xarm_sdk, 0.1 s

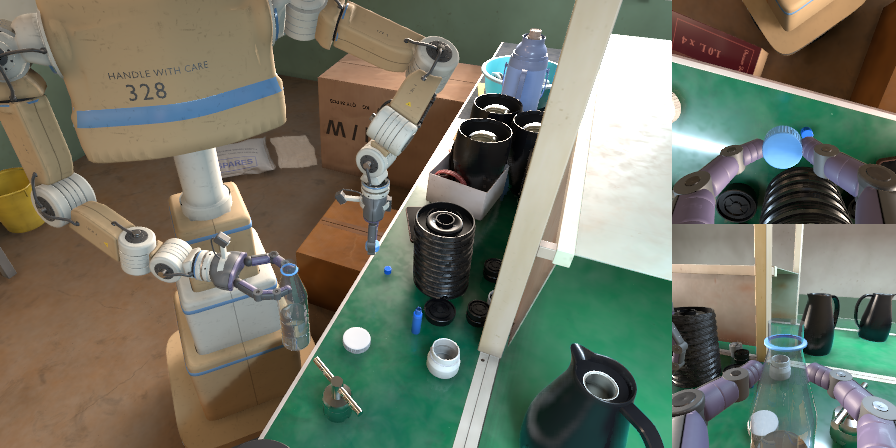R 397 96 210, 55 84 -5, 84 -55 0, 34, tips 0 -25 146, 0 25 146. L 284 333 125, 0 -1 -100, -86 51 0, 25, tips 0 20 145, 0 -22 146. Camera 1020 -46 861, -72 28 -63, 38 93 -2
right.set_servo_cartesian([397.4, 95.6, 210.0, -179.3, -87.0, 56.2])
right.set_gripper_position(226)
right.move_thumb(0.0, -24.9, 145.5)
right.move_index(0.0, 25.3, 146.0)
left.set_servo_cartesian([284.3, 332.5, 124.5, -179.8, -0.3, -120.9])
left.set_gripper_position(169)
left.move_thumb(0.0, 20.1, 145.3)
left.move_index(0.0, -21.6, 146.0)

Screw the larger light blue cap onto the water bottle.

right.set_servo_cartesian([397.6, 95.6, 210.2, -179.9, -87.0, 56.8])
right.set_gripper_position(128)
right.move_thumb(0.0, -3.9, 137.6)
right.move_index(0.0, -5.6, 133.0)
left.set_servo_cartesian([309.2, 296.4, 159.3, -179.9, 0.1, -115.2])
left.set_gripper_position(70)
left.move_thumb(0.0, -2.1, 135.3)
left.move_index(0.0, 11.9, 129.5)
